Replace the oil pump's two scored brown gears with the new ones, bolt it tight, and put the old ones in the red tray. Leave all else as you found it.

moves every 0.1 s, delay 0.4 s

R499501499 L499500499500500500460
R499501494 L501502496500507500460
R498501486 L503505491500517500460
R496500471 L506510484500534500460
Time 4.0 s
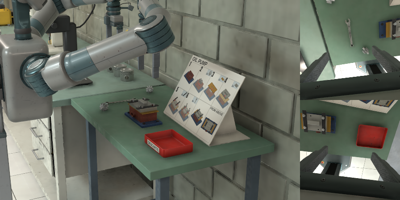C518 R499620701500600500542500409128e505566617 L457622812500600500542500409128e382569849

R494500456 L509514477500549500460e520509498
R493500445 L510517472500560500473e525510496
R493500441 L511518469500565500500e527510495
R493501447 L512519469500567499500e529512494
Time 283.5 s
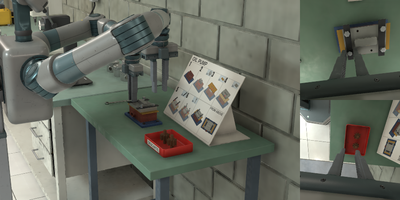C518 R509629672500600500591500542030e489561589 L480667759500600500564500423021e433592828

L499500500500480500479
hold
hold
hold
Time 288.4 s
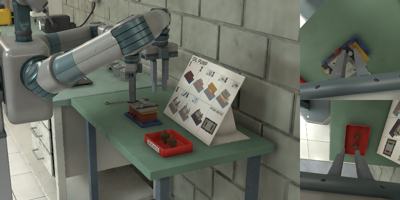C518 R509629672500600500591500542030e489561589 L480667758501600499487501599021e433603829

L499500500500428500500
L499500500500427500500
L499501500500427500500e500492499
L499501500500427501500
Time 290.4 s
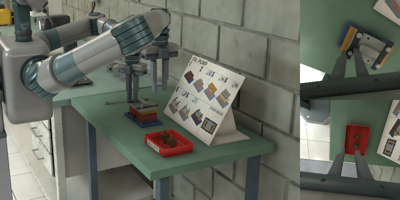C518 R509629672500600500591500542030e489561589 L480667759499600500597501476021e433590828

hold
hold
L499500500500514500500
L499501500500537500500
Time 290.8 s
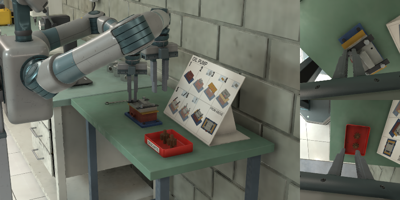C518 R509629672500600500591500542030e489561589 L480667759499600500600501498012e433590828

L499501500500557500500e500506502
L499501500499568500500
L499501500499570500500
L499501500499571500500
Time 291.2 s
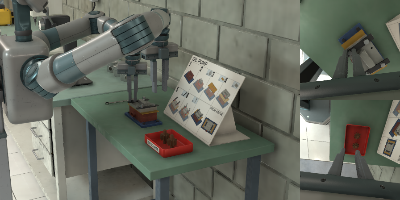C518 R509629672500600500591500542030e489561589 L480667759499600500597501474012e433590828

L499501500500571499500e501506500
L499501500500571499500
L499501500500571499500
L499501500500571500500
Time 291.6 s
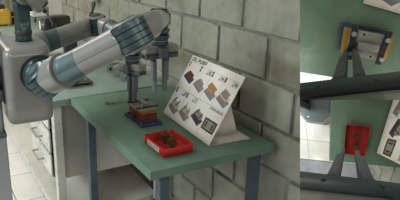C518 R509629672500600500591500542030e489561589 L480667759499600500547500412012e433594828

L499501500500571500500e501506500
L499501500500571500500
L499501499500571500500
L499501499500571500500
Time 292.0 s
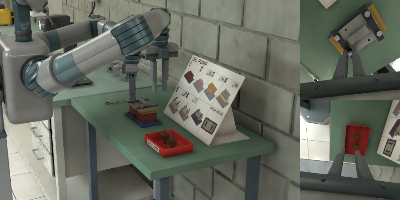C518 R509629672500600500591500542030e489561589 L480667759500600500476500403012e433596829

L499501499500571500500e501506500
L499501499500571500500
L499501499499571500500
L499501499499571500500e500504500
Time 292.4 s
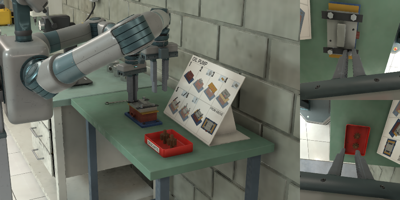C518 R509629672500600500591500542030e489561589 L480667759500600501412500453012e433598829

L499501499499571500500
L499501499500571500500
L498501499500571500500
L498501499499571500500
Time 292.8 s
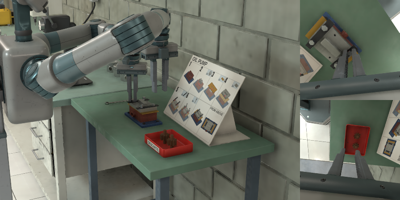C518 R509629672500600500591500542030e489561589 L480667759500600500410500543012e433600829

L498501499499571500500e500503500
L498500499499570500500
L498500499500556500500
L498500499500534500500
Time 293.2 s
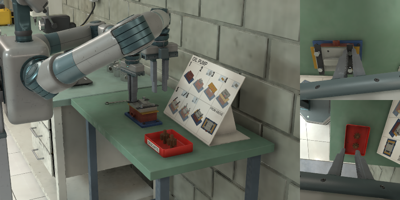C518 R510629672500600500591500542030e489561589 L481667759500600500471500596012e434602829

hold
hold
hold
L498500500499501500510
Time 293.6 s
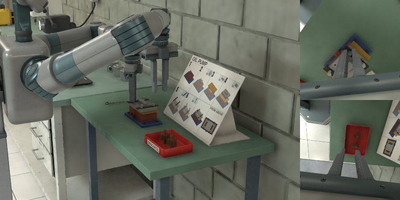C518 R510629672500600500591500542030e489561589 L481667759500600500530500596012e434603829

L498500500499501500509
hold
L499501500500500500500
hold
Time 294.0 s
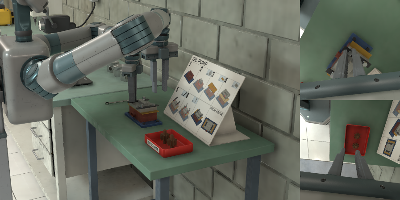C518 R510629672500600500591500542030e489561589 L480667759500600500531500595021e434603829

hold
hold
hold
hold
L499496500
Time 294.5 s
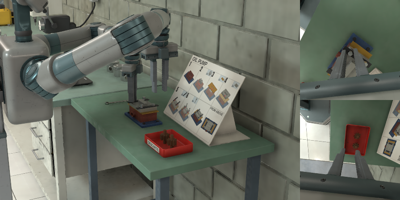C518 R509629672500600500591500542030e489561589 L480667759500600500532500595021e433603829

L499491500500497500500
L501488501500485500500
L503488502500470500500
L504492502500453500500
L504495503500442500500e499490500
L505498503500435500500e500491499
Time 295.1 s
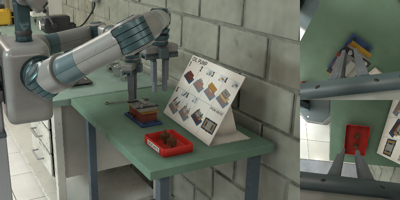C518 R509629672500600500591500542030e489561589 L481664759500600500523500597021e433602829

L505499504500432500500e500489498
L506501503500431500500
L506500503500431500500
L505500503500431500500
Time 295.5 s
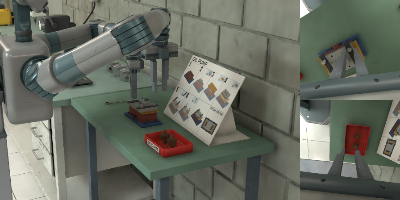C518 R509629672500600500591500542030e489561589 L483662760500600500458501591021e433599829

L505500504500431500500e501493498
L505500504500431500500e501490497
L506500503500431500500
L505500503500432500500
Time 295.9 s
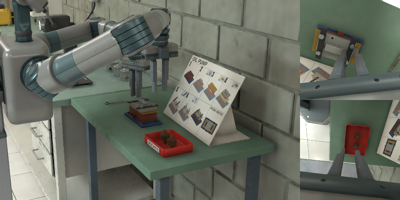C518 R510629672500600500591500542030e489561589 L485662761500600500409501541021e433597829

L506500503500432500500
L506499504500431500500e501491497
L506499503500431500500e501490497
L505499503500431500500e501488496
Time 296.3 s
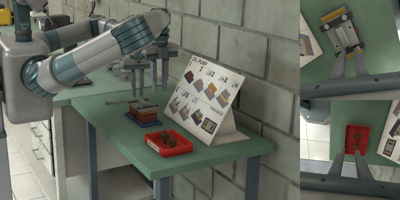C518 R509629672500600500591500542030e489561589 L487662762500600500412500453021e434594828

L505500503500431500500e501491497
L505500504500431500500e501490496
L505500504500431500500
L505500504500431500500
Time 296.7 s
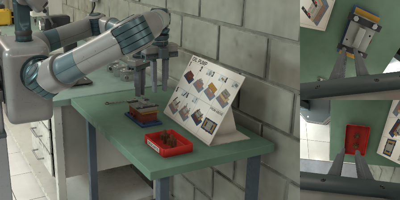C518 R509629672500600500591500542030e489561589 L489662763500600500464500407021e434591827

L504502503500433500500
L504505502500444500500
L504509502500458500500e501496498
L502511501500475500500e502500498
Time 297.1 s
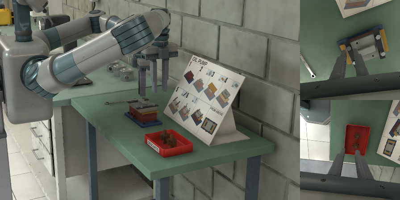C518 R509629672500600500591500542030e489561589 L491662764500600500552501414021e434588826

L501512501
hold
L499505500
hold
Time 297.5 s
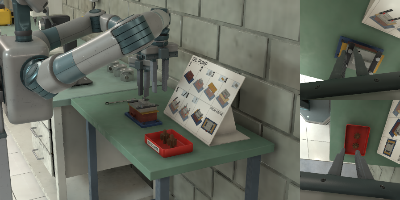C518 R510629672500600500591500542030e489561589 L493664765499600500585501448021e434587825

L498501500
hold
hold
L499501500500500500479
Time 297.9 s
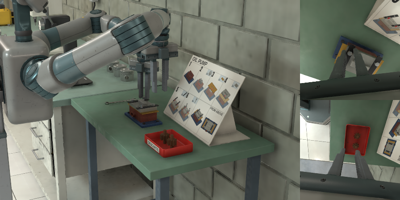C518 R509629672500600500591500542030e489561589 L493666765499600500586501449021e435588825

hold
hold
hold
L499500500500512500500
L499500500500534500500
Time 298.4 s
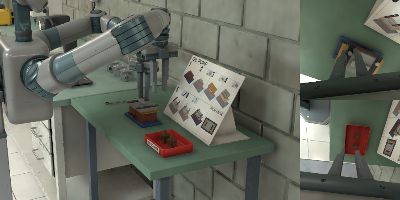C518 R509629672500600500591500542030e489561589 L493666765499600500586501449012e435588825

L499500500500555500500e500507502
L499501500500566500500
L499501500499570500500e500507502
L499500500499570500500
L499500500499570500500
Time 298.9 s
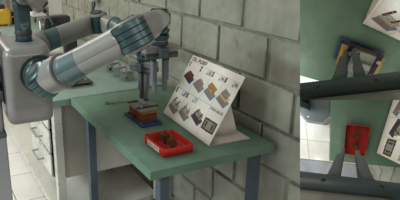C518 R510629672500600500591500542030e489561589 L493666765499600500566501425012e435590826

L499500500500570499500e501509501
L499500500500571499500
L499501500500571499500e500505501
L499501499500570500500
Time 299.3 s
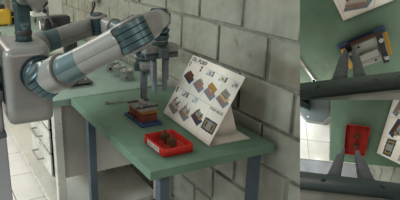C518 R509629672500600500591500542030e489561589 L493666765499600500490500400012e435593826

L499501499500570500500
L499501499500570500500
L499501499499571500500e500506501
L499501499499571500500
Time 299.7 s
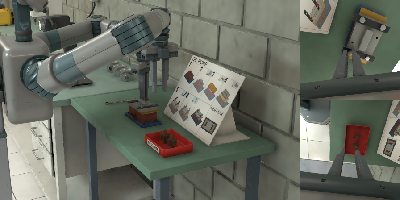C518 R509629672500600500591500542030e489561589 L493666765500600501426501432012e435595827

L499501499499570500500
L499501499500570500500
L499501499500570500500e500505501
L498500499500571500500
